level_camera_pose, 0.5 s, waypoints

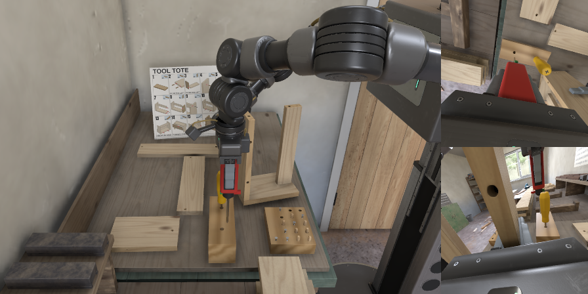R 73 553 899, 27 0 -96, -96 0 -27, 18. L 24 487 684, 1 100 0, -3 0 100, 42. Base. Camera 741, 0 51 86, 100 -1 0
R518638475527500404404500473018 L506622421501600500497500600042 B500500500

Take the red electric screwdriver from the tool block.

R535636484546500411411500454000 L535621432501600501464500593032
